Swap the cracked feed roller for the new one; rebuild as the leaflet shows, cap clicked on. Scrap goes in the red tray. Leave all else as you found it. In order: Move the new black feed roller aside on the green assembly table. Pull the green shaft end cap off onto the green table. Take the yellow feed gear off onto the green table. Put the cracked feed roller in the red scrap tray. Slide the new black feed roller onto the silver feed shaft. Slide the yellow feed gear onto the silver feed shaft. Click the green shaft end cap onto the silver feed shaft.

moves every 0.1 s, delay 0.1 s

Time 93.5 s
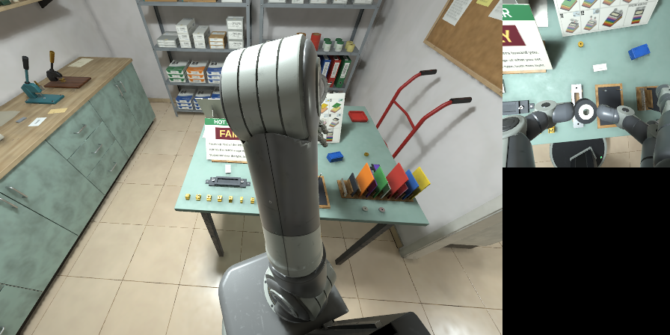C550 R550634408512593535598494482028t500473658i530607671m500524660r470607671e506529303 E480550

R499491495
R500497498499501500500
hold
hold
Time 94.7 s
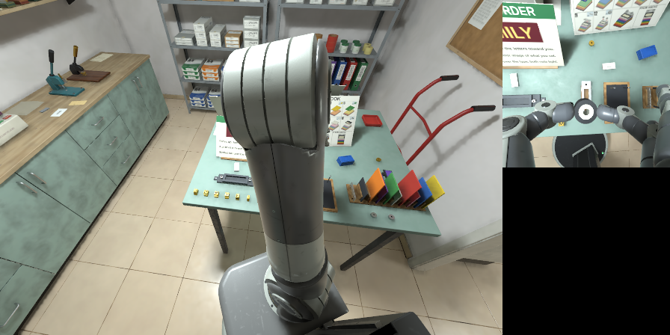C550 R549631405513593534598494480028t500473658i530607671m500524660r470607671e507527297 E480550

B501500548
B501500553
R499500500 B501500559
B501500563
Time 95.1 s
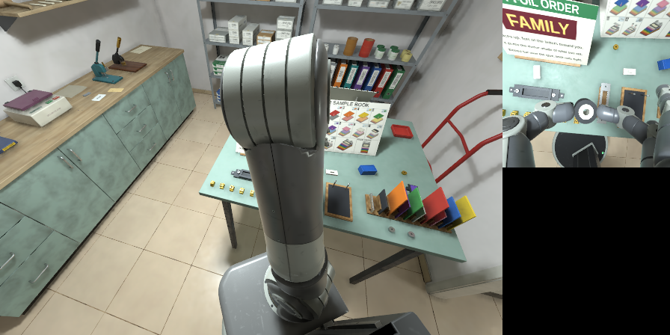C550 R549631405513593534598494480028t500473658i530607671m500524660r470607671e507527297 E480550

B501500567
R500499500500499500500 B502500571
B502500575
B502500578
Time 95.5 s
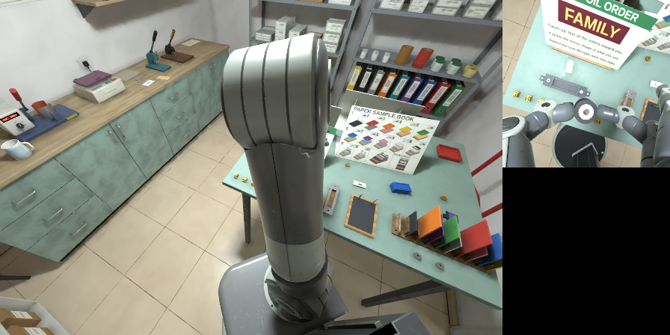C550 R549631405513593534598494481028t500473658i530607671m500524660r470607671e508527298 E480550

B502500580
B502500581
R500500500 B501500582
B501500583
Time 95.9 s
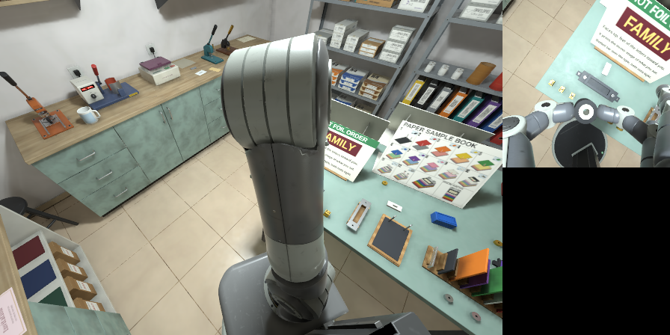C550 R549631405513593534598494481028t500473658i530607671m500524660r470607671e507527297 E480550

B502500584
B502500583
B502500582
B502500581
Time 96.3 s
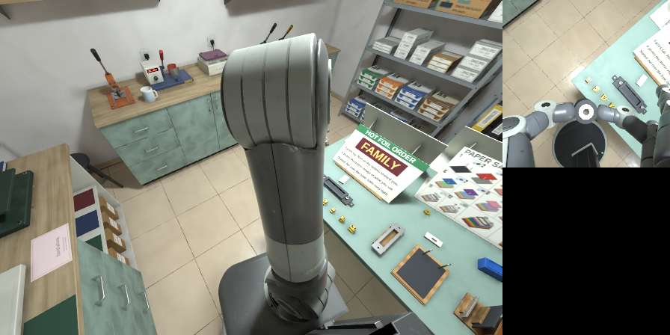C550 R549631405513593534598494481028t500473658i530607671m500524660r470607671e507527297 E480550

B502500578
B502500575
B502500572
B501500569
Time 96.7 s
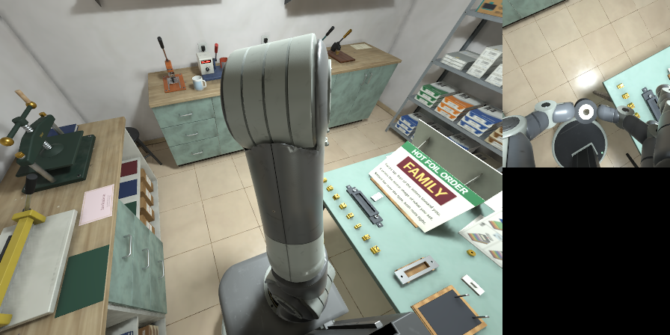C550 R549631405513593534598494481028t500473658i530607671m500524660r470607671e507527297 E480550

B501500564
B501500560
B502500555
B502500549
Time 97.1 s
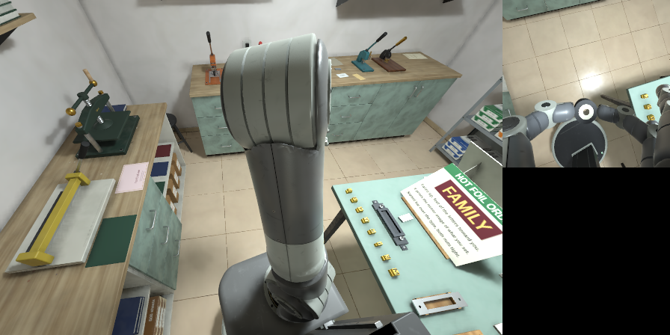C550 R549631405513593534598494481028t500473658i530607671m500524660r470607671e507527297 E480550

R501500500 B501500543
B500500538
B501500532
B501500525
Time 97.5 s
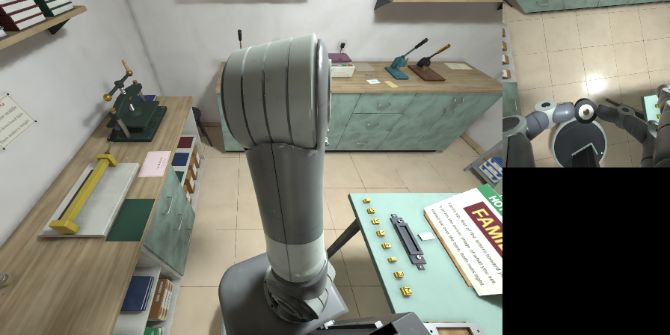C550 R549631405513593534598494481028t500473658i530607671m500524660r470607671e507527298 E480550

B500500518
R502500500500501500500 B500500511
B500500505
R500500500 B502500500
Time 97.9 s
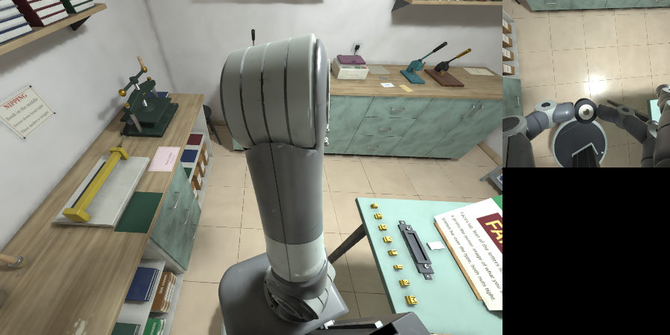C550 R550631405513593534598493480028t500473658i530607671m500524660r470607671e507527298 E480550

B506500495
B510500491
B514500488
B519500485
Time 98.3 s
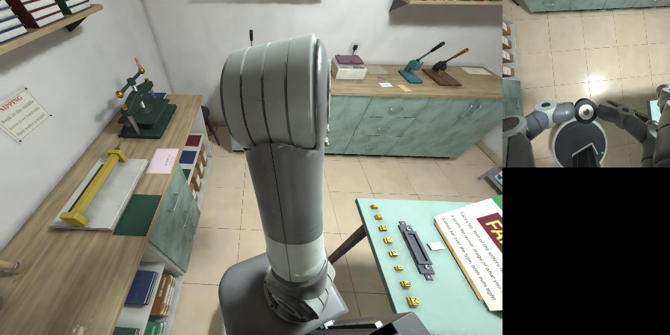C550 R550631405513593534598494480028t500473658i530607671m500524660r470607671e507527297 E480550

B523500481
B527500478
R501500501 B531499475
B534499472
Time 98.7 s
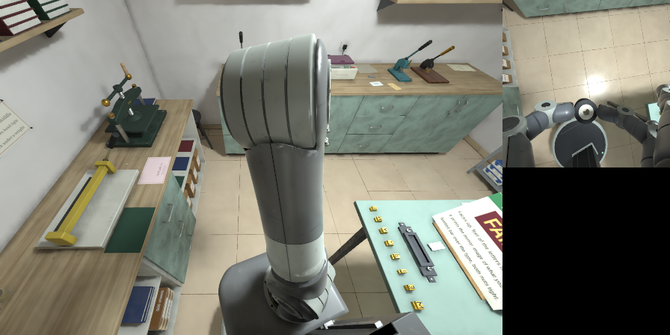C550 R550631405513593534598493480028t500473658i530607671m500524660r470607671e507527298 E480550

B538499470
B542499467
B546499463
B549498460
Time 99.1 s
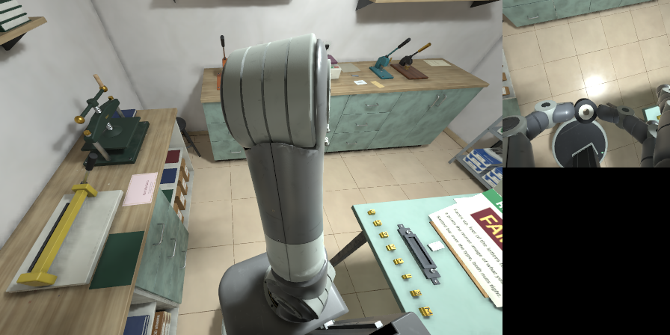C550 R550631405513593534598494480028t500473658i530607671m500524660r470607671e507527298 E480550

B552498458
R501500500 B555498457
B559498454
B561497452
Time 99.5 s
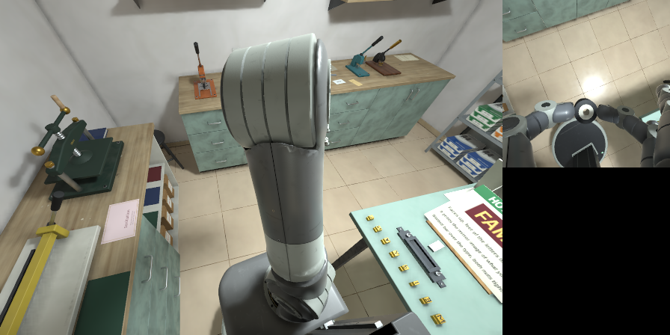C550 R550630405513593534598494480028t500473658i530607671m500524660r470607671e508527294 E480550

B563497450
B565497449
B567497447
B569496445
